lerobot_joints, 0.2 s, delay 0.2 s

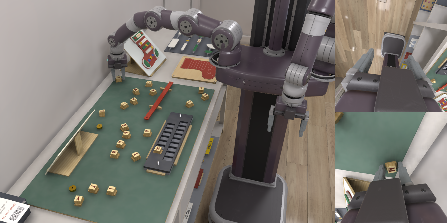R joints 101 80 2 47 -3 46 -127, -58 -750 34, -5 -8 -100, 46 -89 5, 39. L joints -21 11 27 118 0 25 21, 340 80 189, 0 0 -100, 0 -100 0, 94. Torso joints 780. Base. Camera 1367 -1 991, -76 -26 -60, -31 95 -2
{"right_j1.pos": 101.1, "right_j2.pos": 79.8, "right_j3.pos": 2.0, "right_j4.pos": 46.7, "right_j5.pos": -2.6, "right_j6.pos": 46.3, "right_j7.pos": -126.8, "right_grip.pos": 41, "left_j1.pos": -20.8, "left_j2.pos": 11.1, "left_j3.pos": 26.7, "left_j4.pos": 117.5, "left_j5.pos": 0.2, "left_j6.pos": 24.7, "left_j7.pos": 20.6, "left_grip.pos": 100, "t1.pos": 779.8, "forward.pos": 0.0, "left.pos": 0.0, "turn_left.pos": 0.0}

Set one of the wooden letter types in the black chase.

{"right_j1.pos": 101.1, "right_j2.pos": 79.8, "right_j3.pos": 1.9, "right_j4.pos": 46.7, "right_j5.pos": -2.6, "right_j6.pos": 46.5, "right_j7.pos": -126.8, "right_grip.pos": 22, "left_j1.pos": -20.8, "left_j2.pos": 11.1, "left_j3.pos": 26.7, "left_j4.pos": 117.5, "left_j5.pos": 0.2, "left_j6.pos": 24.7, "left_j7.pos": 20.6, "left_grip.pos": 100, "t1.pos": 779.8, "forward.pos": 0.0, "left.pos": 0.0, "turn_left.pos": 0.0}
